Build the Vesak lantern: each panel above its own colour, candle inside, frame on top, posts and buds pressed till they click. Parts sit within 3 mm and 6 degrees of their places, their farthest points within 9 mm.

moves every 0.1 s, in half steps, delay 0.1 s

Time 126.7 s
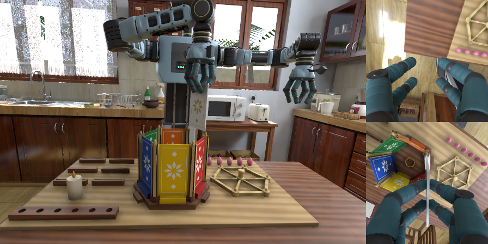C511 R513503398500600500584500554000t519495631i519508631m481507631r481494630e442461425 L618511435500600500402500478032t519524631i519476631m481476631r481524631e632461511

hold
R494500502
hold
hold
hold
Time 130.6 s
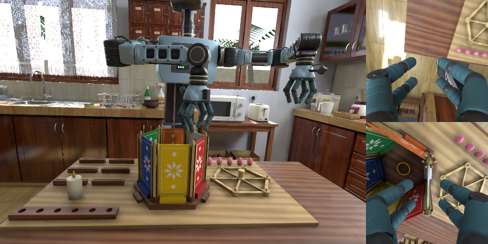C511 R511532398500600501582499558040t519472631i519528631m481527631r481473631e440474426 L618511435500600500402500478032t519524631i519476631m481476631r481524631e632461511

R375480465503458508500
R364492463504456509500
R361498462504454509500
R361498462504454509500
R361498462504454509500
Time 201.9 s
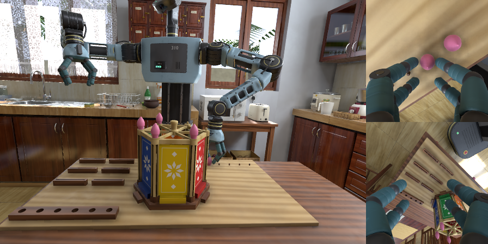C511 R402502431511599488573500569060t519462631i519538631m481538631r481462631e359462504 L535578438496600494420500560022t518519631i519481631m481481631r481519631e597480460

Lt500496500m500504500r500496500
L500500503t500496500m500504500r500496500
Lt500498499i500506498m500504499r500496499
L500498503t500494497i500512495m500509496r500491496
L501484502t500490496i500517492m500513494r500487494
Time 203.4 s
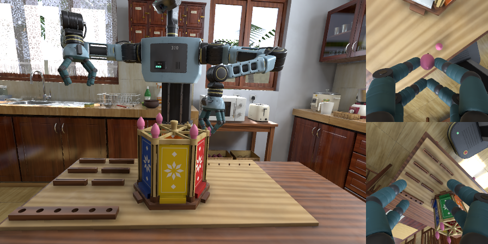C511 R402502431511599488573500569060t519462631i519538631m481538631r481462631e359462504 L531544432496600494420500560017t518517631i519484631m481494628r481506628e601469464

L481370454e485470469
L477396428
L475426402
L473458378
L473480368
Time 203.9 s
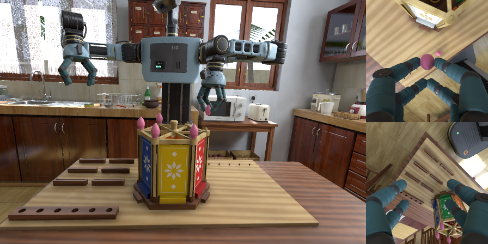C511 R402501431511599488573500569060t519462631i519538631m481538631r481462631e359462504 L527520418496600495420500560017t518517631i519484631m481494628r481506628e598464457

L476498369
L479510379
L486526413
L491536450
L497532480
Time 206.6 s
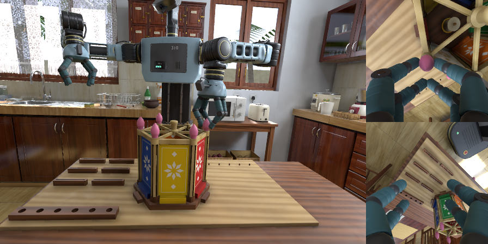C511 R401502431511599488573500569060t519462631i519538631m481538631r481462631e360462504 L522530392496600496420499560019t518517629i519482631m481494628r481507628e583468442

L503458508t500509501i500494500m500487502r500513502
L498442528t500508501m500487503r500513503
L493436552t500502500m500491502r500509502
L486450587498500501500t500498501m500494502r500506502
L483472616498500501500
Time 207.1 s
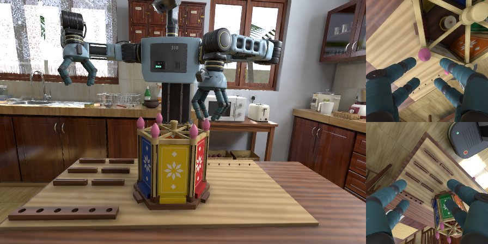C511 R402501431511599488573500569060t519462631i519538631m481538631r481462631e359462504 L522522395496600497420499560035t518527630i519476631m481479630r481521630e585466443

L480492636
L480510643498500501500
L488542630m500499500
L497578608
L506610580
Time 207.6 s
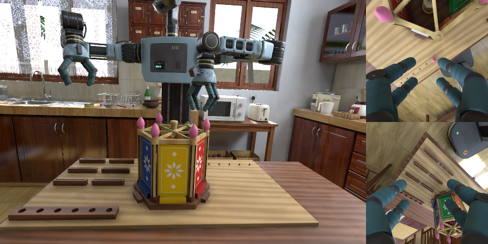C511 R402501431511599488573500569060t519462631i519538631m481538631r481462631e359462504 L518521419496600494420500560032t518524631i519475631m481476631r481524631e591466450

L514630557501502502500
L517638544e506534515
L520642537t500501500
L521642536
L520642535
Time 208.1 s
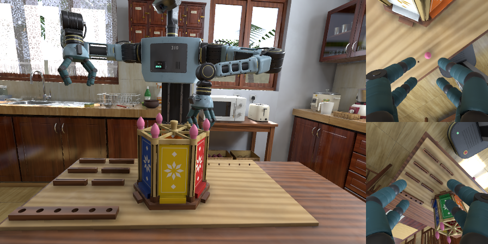C511 R402502431511599488573500569060t519462631i519538631m481538631r481462631e359462504 L520546431496600495420500560033t518524631i519475631m481476631r481524631e594473454

L518636531
L516624528
L511600519
L507576512
L503546508
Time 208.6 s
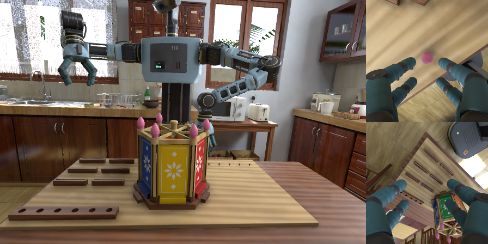C511 R402502431511599488573500569060t519462631i519538631m481538631r481462631e359462504 L523572436495600495420499560033t518525631i519475631m481476631r481524631e591482454

hold
hold
hold
hold
L501500502499500498500t500493500i500505500m500506500r500495500
L503500500t500489500i500510500m500510500
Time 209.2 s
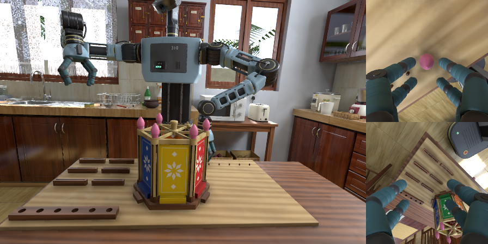C511 R402502431511599488573500569060t519462631i519538631m481538631r481462631e359462504 L523578437495600495420499560033t518525631i519475631m481476631r481524631e590484454

Lt500494500m500505500r500495500
Lt500495500i500504501m500505500r500495500
Lt500499499i500499500m500503500r500495500
Lt500497499i500503499m500503499r500498499
Lt500493497i500511496m500508497r500493497
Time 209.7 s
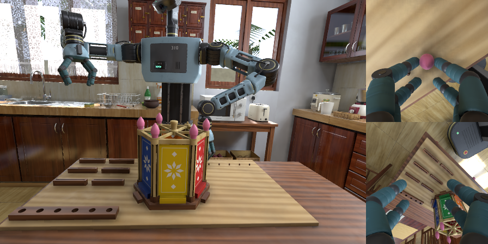C511 R402502431511599488573500569060t519462631i519538631m481538631r481462631e359462504 L524578437496600494420500560020t518517632i519481632m481484631r481517631e590484454

L500498500t500490497i500517494m500513495r500488495
L501484502t500488496i500519493m500514494r500487495
L500464500r500490496
L496432495
L492406489m500505498
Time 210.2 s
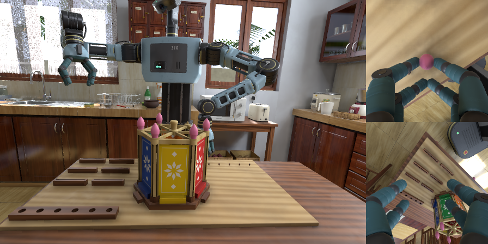C511 R402502431511599488573500569060t519462631i519538631m481538631r481462631e359462504 L524577437496600494420500561017t518516631i519483631m481495627r481507627e591483454

L489382481
L485368476e510450493
L483360473500500500500
L482356471
L482354471
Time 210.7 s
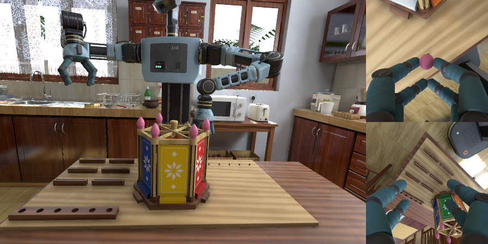C511 R402502431511599488573500569060t519462631i519538631m481538631r481462631e359462504 L521557434496600494420500560017t518516631i519483631m481495627r481507627e594475455

L480356470
L476360463
L469374451
L454412430
L445456414502500499500
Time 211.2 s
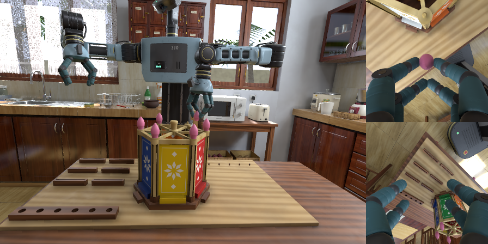C511 R402502431511599488573500569060t519462631i519538631m481538631r481462631e359462504 L517528427496600494420500560017t518516631i519483631m481495627r481507627e592467451

L453500428
L469528454e459506468
L486530481
hold
hold
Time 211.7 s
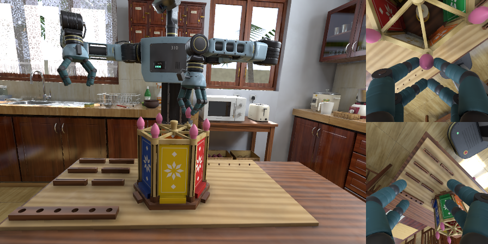C511 R401502431511599488573500569060t519462631i519538631m481538631r481462631e359462504 L509524413497600495420500560017t518516631i519483631m481495627r481507627e583467442

hold
hold
L500504503499500498500t500486495i500523490m500509496r500491496
L500506503499500496500t500478489i500534480m500520487r500479487
L498510504498500494500t500472485i500541473m500527480r500473481
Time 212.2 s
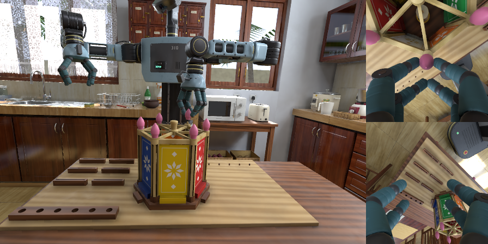C511 R401502431511599488573500569060t519462631i519538631m481538631r481462631e359462504 L508525413496600494420500560017t518516631i519483631m481495627r481507627e583467442

L498512504t500473485
L500516503499500496500t500473485i500541472r500473481
L501520502m500527480
L501522502t501472485i500542471r500472480
L501524502
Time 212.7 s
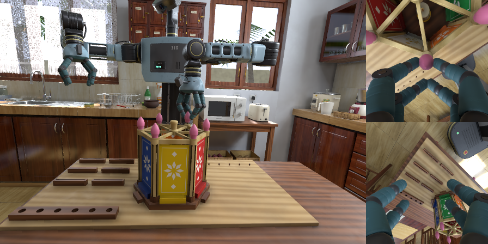C511 R401502431511599488573500569060t519462631i519538631m481538631r481462631e359462504 L508528413500600494420503560016t518515630i519483631m481496627r481506627e581468441

L502524503
L501524502
L501524502
Lt500471484i500543471m500528478r500471479
Lt500471483i500544470m500529477r500470478
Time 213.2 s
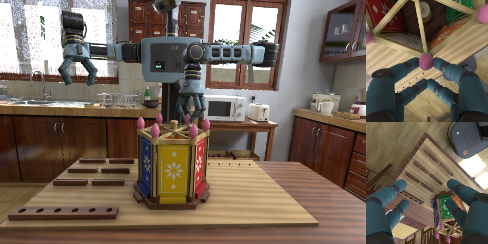C511 R402501432511599488573500569060t519462631i519538631m481538631r481462631e360462504 L508530413499600492420504560015t519514630i519483631m481496627r481506627e581469441

L503522500t500470482i500545468m500530475r500469476
Li500545467m500531475r500469475
hold
L503518500t500484493i500527488m500517490r500482490
L503512500t500501500i500501500m500499500r500500501
L503506500t500502500i500498500m500498500r500502500
L503500500t500504500i500496500m500496500r500504500
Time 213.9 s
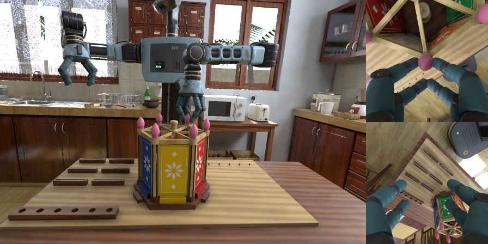C511 R401502431511599488573500569060t519462631i519538631m481538631r481462631e360462504 L508530413499600492420504560017t519514629i519482631m481495627r481506628e581469441

L503482500t500511501i500490500m500486502r500513501
L502468503t500526501i500478500m500472503r500527503
L505448504500500503500t500527500i500479500m500469503r500530503
L508428501496502505500t500517500m500475502r500524502
L519420496492508513500r500514501
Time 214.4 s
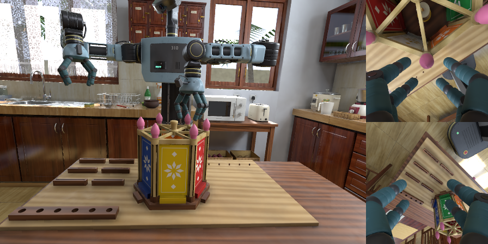C511 R402501431511599488573500569060t519462631i519538631m481538631r481462631e359462504 L508527413500600494420503560057t519538631i519464631m481472630r481528631e581468441

L531434492485516521500t500500501i500497500m500493500r500507500
L543452491480520530500
L549466489478524534500m500498500r500502500
L553472488476524535500
L552474487474524536500
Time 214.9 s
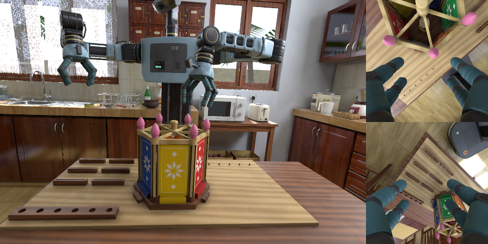C511 R401502431511599488573500569060t519462631i519538631m481538631r481462631e359462504 L513515411486598486425499567070t519543631i519457631m481458631r481542631e593464451

L552476487474524536500
L549476486474524536500
L549476486474524536500
L549476486474524536500
L551476485474524536500
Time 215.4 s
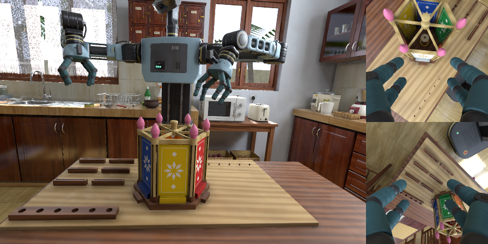C511 R402502431511599488573500569060t519462631i519538631m481538631r481462631e359462504 L523509408457586474441495580070t519543631i519457631m481457631r481543631e606461472

L552476487474524536500
L551476485474524536500
L551478485476524535500
L544480485478520531500
L536484489482516526500
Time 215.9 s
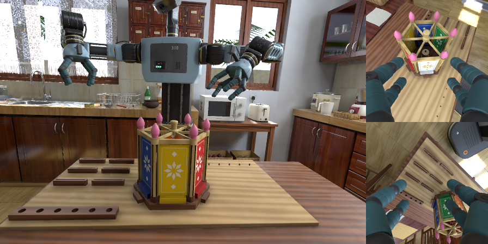C511 R402501431511599488573500569060t519462631i519538631m481538631r481462631e359462504 L533504405433568470456496590070t519543631i519457631m481457631r481543631e609458487

L524486492486512518500
hold
hold
hold
hold
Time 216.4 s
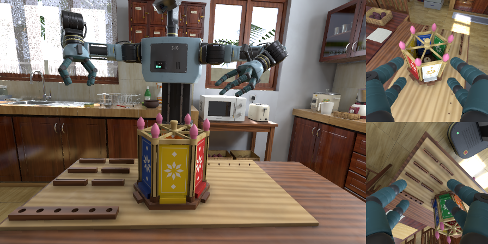C511 R402502431511599488573500569060t519462631i519538631m481538631r481462631e359462504 L538502403423556470464499593070t519543631i519457631m481457631r481543631e610459489

hold
hold
hold
hold
hold
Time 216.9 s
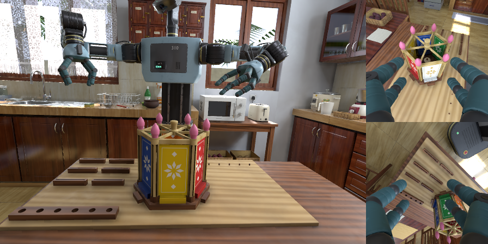C511 R402502431511599488573500569060t519462631i519538631m481538631r481462631e359462504 L538502403423556470464500593070t519543631i519457631m481457631r481543631e610459489

hold
hold
hold
hold
hold
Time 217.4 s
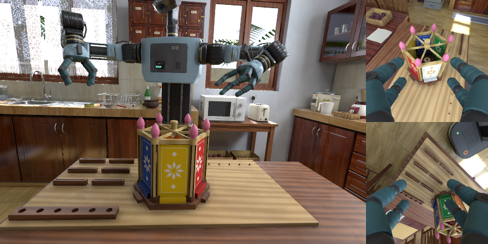C511 R402502431511599488573500569060t519462631i519538631m481538631r481462631e360462504 L538502403423556470464500593070t519543631i519457631m481457631r481543631e610459489

done
